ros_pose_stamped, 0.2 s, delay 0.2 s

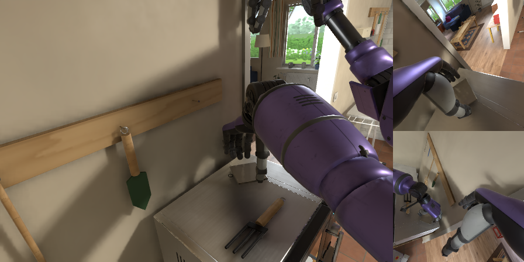R 509 -241 504, 0 0 -100, 100 0 0, 168, tips 26 -19 216, 37 182 218, 7 183 219, -22 184 213, -49 181 180. L 639 -135 42, 1 0 -100, -16 99 0, 124, tips 26 -7 217, 37 -157 220, 7 -157 219, -22 -158 213, -48 -160 190. Camera 792 539 501, 5 -91 -42, -100 -2 -9
right_pose: {position: {x: 0.5093, y: -0.2409, z: 0.5039}, orientation: {x: 0.708, y: 0.706, z: -0.001, w: 0.000}}
right_gripper: {position: 0.1680}
right_thumb: {thumb_x: 0.0261, thumb_y: -0.0185, thumb_z: 0.2162}
right_index: {index_x: 0.0369, index_y: 0.1823, index_z: 0.2183}
right_middle: {middle_x: 0.0069, middle_y: 0.1831, middle_z: 0.2193}
right_ring: {ring_x: -0.0219, ring_y: 0.1838, ring_z: 0.2128}
right_little: {little_x: -0.0491, little_y: 0.1807, little_z: 0.1800}
left_pose: {position: {x: 0.6393, y: -0.1345, z: 0.0418}, orientation: {x: -0.079, y: 0.997, z: -0.001, w: 0.003}}
left_gripper: {position: 0.1239}
left_thumb: {thumb_x: 0.0260, thumb_y: -0.0069, thumb_z: 0.2174}
left_index: {index_x: 0.0367, index_y: -0.1569, index_z: 0.2195}
left_middle: {middle_x: 0.0067, middle_y: -0.1572, middle_z: 0.2191}
left_ring: {ring_x: -0.0217, ring_y: -0.1578, ring_z: 0.2127}
left_little: {little_x: -0.0477, little_y: -0.1601, little_z: 0.1897}

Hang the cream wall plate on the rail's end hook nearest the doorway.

right_pose: {position: {x: 0.5092, y: -0.2408, z: 0.5039}, orientation: {x: 0.708, y: 0.706, z: 0.000, w: 0.001}}
left_pose: {position: {x: 0.6385, y: -0.1347, z: 0.0338}, orientation: {x: -0.078, y: 0.997, z: 0.000, w: -0.002}}
left_gripper: {position: 0.1243}
left_thumb: {thumb_x: 0.0261, thumb_y: -0.0060, thumb_z: 0.2180}
left_index: {index_x: 0.0367, index_y: -0.1575, index_z: 0.2197}
left_middle: {middle_x: 0.0067, middle_y: -0.1570, middle_z: 0.2191}
left_ring: {ring_x: -0.0217, ring_y: -0.1580, ring_z: 0.2127}
left_little: {little_x: -0.0480, little_y: -0.1616, little_z: 0.1894}
